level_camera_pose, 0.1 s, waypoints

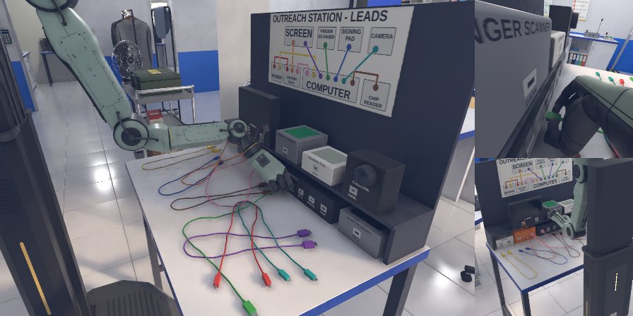R 162 532 907, 45 88 17, 41 -4 -91, 5, tips 22 39 129, 24 70 131, 8 54 76, -14 51 67. Camera 566, -1 42 91, 100 1 0
R541633477545588517541496409005t500500500i500500500m500500500r500500500

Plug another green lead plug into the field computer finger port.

R541634476545588517541496409000t503523488i505477485m500499501r500499501
